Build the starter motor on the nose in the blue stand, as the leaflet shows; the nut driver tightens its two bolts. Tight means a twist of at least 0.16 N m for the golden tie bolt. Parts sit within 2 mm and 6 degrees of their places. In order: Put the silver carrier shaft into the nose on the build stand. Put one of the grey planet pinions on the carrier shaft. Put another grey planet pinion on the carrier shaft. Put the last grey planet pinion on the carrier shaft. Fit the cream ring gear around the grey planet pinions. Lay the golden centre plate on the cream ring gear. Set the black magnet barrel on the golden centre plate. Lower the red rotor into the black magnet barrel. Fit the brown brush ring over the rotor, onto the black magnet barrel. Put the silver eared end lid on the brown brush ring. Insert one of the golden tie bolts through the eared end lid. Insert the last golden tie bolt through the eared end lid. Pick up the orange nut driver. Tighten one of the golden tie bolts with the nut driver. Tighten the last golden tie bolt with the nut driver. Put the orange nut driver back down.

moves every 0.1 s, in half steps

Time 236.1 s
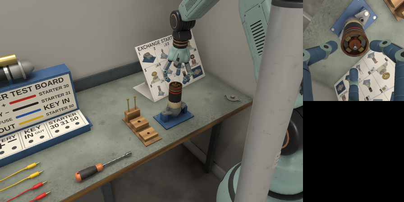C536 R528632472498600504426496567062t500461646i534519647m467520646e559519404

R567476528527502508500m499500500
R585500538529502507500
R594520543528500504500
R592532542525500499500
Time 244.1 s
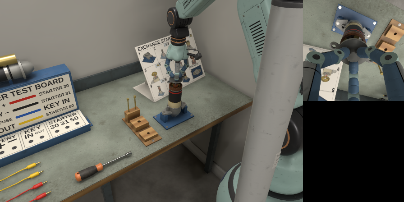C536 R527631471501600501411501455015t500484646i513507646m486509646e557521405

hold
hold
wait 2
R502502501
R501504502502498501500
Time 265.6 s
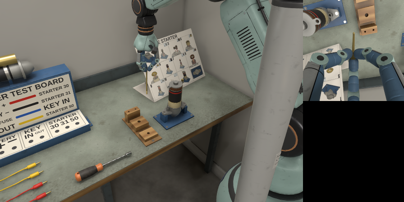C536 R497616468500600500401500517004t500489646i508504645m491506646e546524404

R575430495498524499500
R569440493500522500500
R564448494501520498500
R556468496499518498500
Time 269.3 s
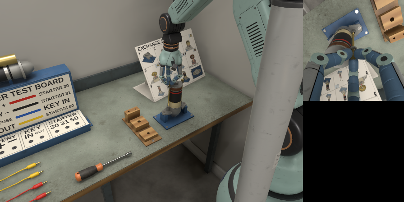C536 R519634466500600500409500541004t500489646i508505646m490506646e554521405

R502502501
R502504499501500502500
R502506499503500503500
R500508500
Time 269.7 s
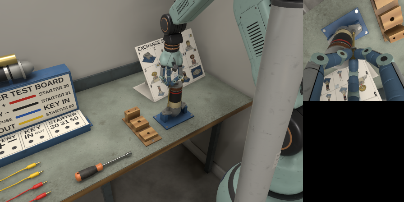C536 R519634466498600501409498541004t500489646i508505646m490506646e554521404

R500508500
R499508502
R499506502
R498506501
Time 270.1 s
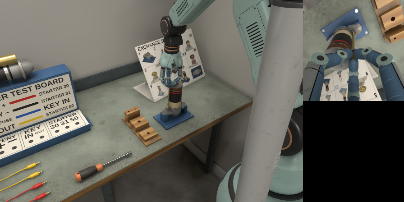C536 R519636466498600501409498541004t500489646i508505646m490506646e554522405

R499506502
R500506500
R500500500
R502500501
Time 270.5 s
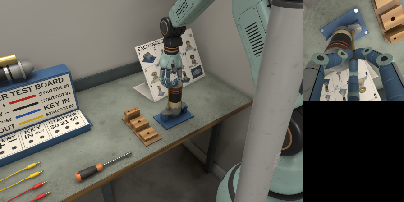C536 R519637466498600501409498541004t500490645i509505646m490505646e553522406

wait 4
Rt500509495
R502498501t500504498i493496496m507496496
R502496501t500499500i501500500m499500500
R502490501t500498500i502501500m498501500
R502486501t500496500i503502500m496502500
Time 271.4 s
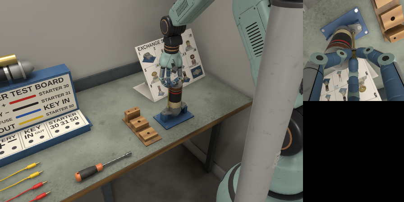C536 R519635466498600501409498541008t500489645i511506647m489506646e554522405

R500480500t500488500i511506499m490506500
R499474498t500478501i519511500m482511501
R494472492502502501500
R484474485505504504500t500488501
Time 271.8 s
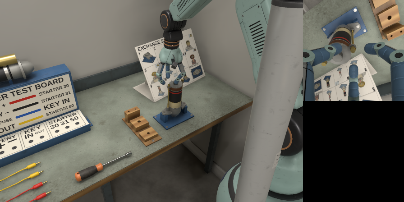C536 R518630465498600503409497542047t500468646i528516646m473516647e555519402

R464488466510508507500
R447502447515510513500m498501500
R433514432518512518500
R426520426517516520500
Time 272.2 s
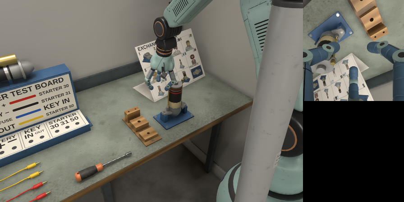C536 R506631453488598515414483548053t500465647i530517646m470518647e554515394

R425526423511516520500
R423532423504514520500
R422534425498514514500
R424534427493514508500
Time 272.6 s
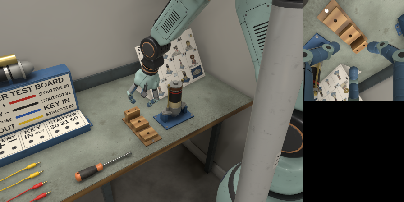C536 R489638437479596519423472557053t500465647i530517646m470518647e549514388

R424536427489514507500
R424538427488514507500
R424540427488514505500
R424540427489514503500
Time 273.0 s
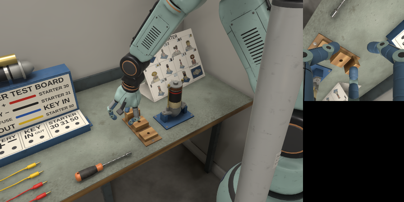C536 R472646421478596514430474567053t500465647i530517646m470518647e538519387

R425540430488514498500
R425544430487516494500
R425544430486516490500
R427544430485514487500
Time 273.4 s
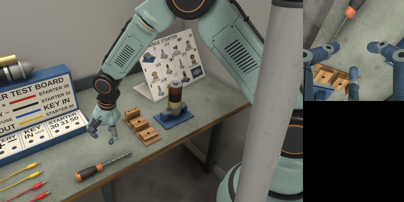C536 R456655405485599507438485577053t500465647i530517646m470518647e523529384

R435542439488512486500
R445538448491512487500
R452534457493510488500
R463532464495508488500
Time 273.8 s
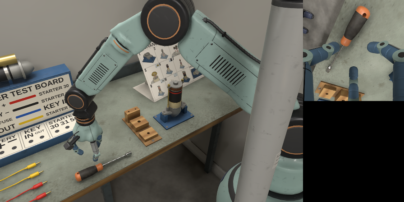C536 R445663394496600502443497582053t500465647i530517646m470518647e510541380

R472528475497506491500
R482522484497504495500
R493512494499502498500
R499504498
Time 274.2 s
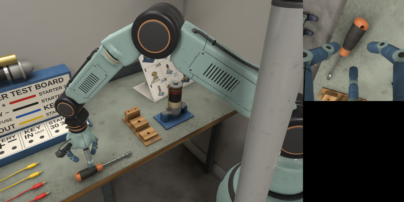C536 R442667391501600500446500584053t500465647i530517646m470518647e505548378

hold
hold
R498516499
R498532499499502502500
R498544499
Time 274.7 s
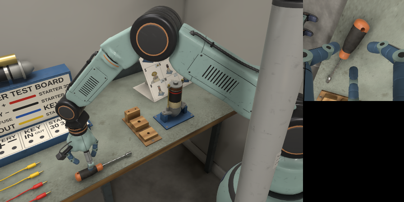C536 R442671391500600500446500584053t500465647i530517646m470518647e504550379

R498546499
R498544499
R498536499
R500528500
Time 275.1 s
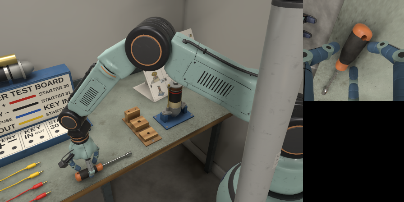C536 R441680391500600500446500584053t500465647i530517646m470518647e501556379

R500518500
R500508500
hold
hold
Rt500505500i496498500m505497500
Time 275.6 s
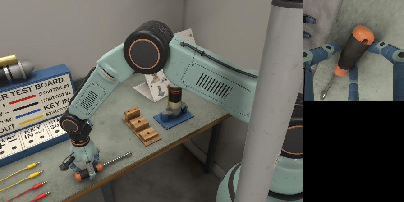C536 R441683391500600500446500584053t500465647i530517646m470518647e500558379

hold
Rt500505500i496498500
Rt500505500i496497500m505497500
Rt500506500i496497500m505497500
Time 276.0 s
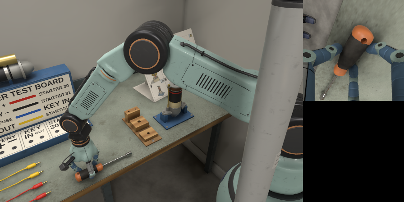C536 R441683391500600500446500584043t500471647i527516647m475515647e500558379

Rt500500499i501500500m505497500
Rt500506498i494496498m506496498
Rt500514494i483490492m515491492
Rt500522491i474485487m523486486
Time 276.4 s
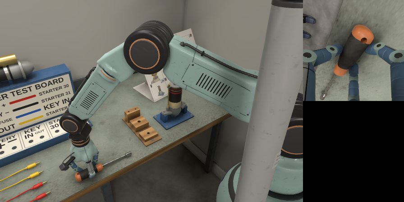C536 R441683391500600500446500584038t500472647i523515646m479513646e500558379

R500500500t500524489i476484487m524485485
R500490500t500524489i483485490m521484487
R502474501499502502500t500525489i488486492m518484489
R507454506500504508500t500524490m517483489
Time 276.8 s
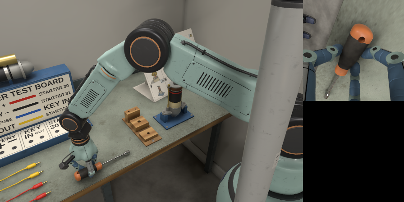C536 R441681391499600500447500585030t500472646i516513643m483513644e501556379

R518438516499508516500t500523490i488486493
R531422528499510525500i489485493m516482489
R543414538498512529500
R551412546497514530500i489485492m515481488
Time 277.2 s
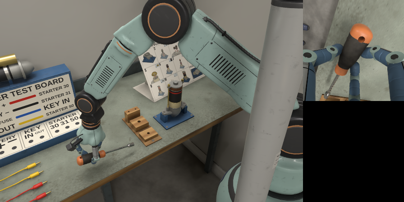C536 R446667395485599500452493588030t500472647i516512644m483513645e513538382

R554416549497514530500
R554426549496512528500
R552432549496512528500t500525489i490485493m515481489
R552436549496512526500
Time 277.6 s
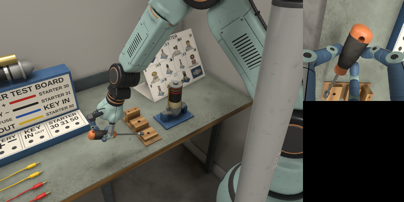C536 R457649405462593499464486592030t500471647i516512643m483512645e532523385

R554438549495510525500i491485494m514481489
R556436550494510527500
R557432554495510530500i492484494m514480489
R558432557493510531500
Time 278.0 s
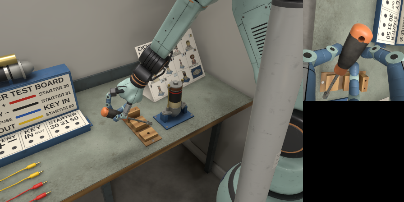C536 R469633418441581500477483596030t500471647i516512644m483512645e548514386

R561432560492512533500
R563432561490512533500i493484494m513480489
R563432561490510533500
R562436558491508531500t500526488i494484494
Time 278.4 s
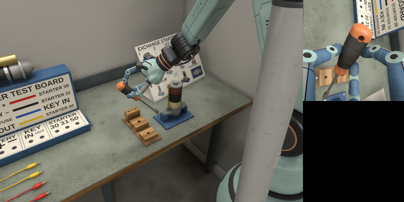C536 R482618431423564500488486598030t500471647i517511644m483511645e561510387

R565438561491508531500
R565438561488506532500i495485495m512480490
R563440561488506532500
R563442563488506532500
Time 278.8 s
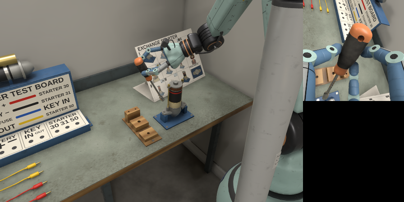C536 R494605442411546500495492600030t500471647i517511644m483511645e568510391

R563444561488506532500i496484495m511480490
R563448561486504531500
R560454558488504528500
R554464551491504524500
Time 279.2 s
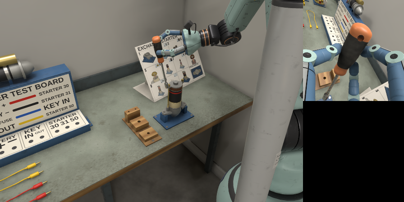C536 R510591457403523500500502600031t500471647i517511644m483511645e574513400

R544476542493502523500
R537488536492500519500
R522506523495500511500
R508520509498502506500
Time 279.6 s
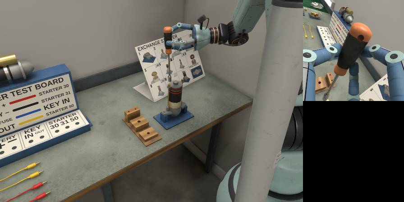C536 R517588465400510500500508600031t500471647i517511644m483511645e577518408

R500518500
hold
hold
hold
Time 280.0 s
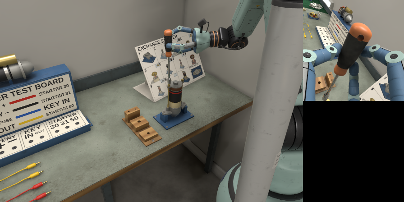C536 R517590465400509501501508600031t500471647i517511644m483511645e577519409

R499500510499494502500t500527487i497484495
R498502520501488504500
R498502527500486506500
R499502525500486506500
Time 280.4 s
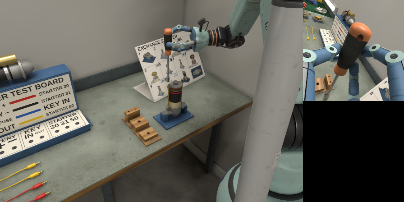C536 R517591469400506492493507599031t500470647i518510644m483511645e577523415

R499502518499490504500
R498502514499492504500
hold
hold
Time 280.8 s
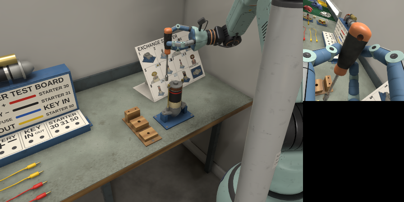C536 R517591472401503487487508599031t500470647i518510644m483511645e577528419

hold
hold
R503502497
R506504493
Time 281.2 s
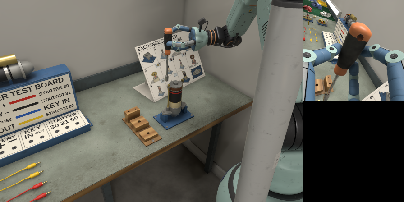C536 R517591471401503487487508599031t500470647i518510644m483511645e577527419

R507504492
R507502492500498500500
R506502493
R506504493498498499500
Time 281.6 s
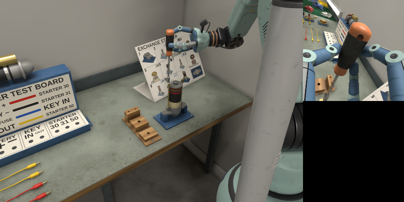C536 R519592470401503486487508599031t500470647i518510644m483511645e578527419

R507504492
R506504493
R503506497
R498510499
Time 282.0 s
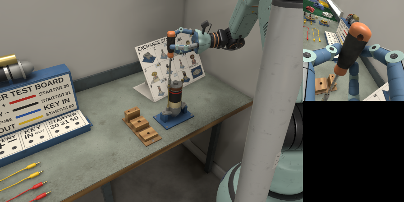C536 R520593468401503486486508599031t500470647i518510644m483511645e579527419

R496510499
R496508499
R498506499
R499506502
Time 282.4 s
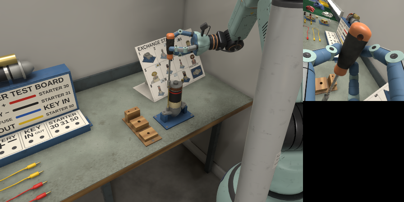C536 R519595468401503486486508599031t500470647i518510644m483511644e578528420

R499506502
R500506500
R500500500t500528486m509481491
hold
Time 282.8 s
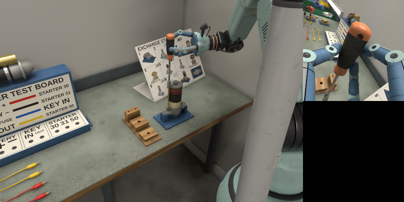C536 R519595468401503486486509599031t500470647i518510644m484510644e578529421

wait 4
Rt500525489i496488496m508484493
Rt500511497i498495499m504494498
Rt500499500i501500500m499500500
Rt500497500i503501500m498501500
Rt500496500i505502500m496502500
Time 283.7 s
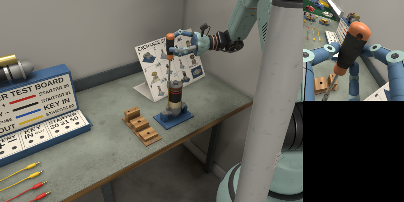C536 R519595469401503486486508599035t500466647i520511644m482512645e578529421

Rt500495499i510505501m488506501
Rt500495499i509505501m487506501
Rt500500499i507504501m491504501
Rt500502500
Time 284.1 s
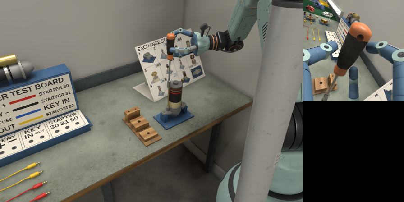C536 R519595469401503486486508599053t500463646i529516646m471517646e578529421

R500498500502496492500i502502501m499500501
R500496500504492480500
R500492500507490469500t500501500
R498490499511486462500
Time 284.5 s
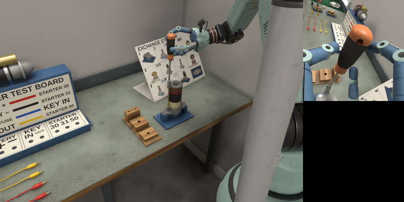C536 R519595468404520480481507598054t500465646i530517646m470517647e578526417

R498490499513482456500
R498490501516478453500
R496488501518476453500
R496490501520472454500
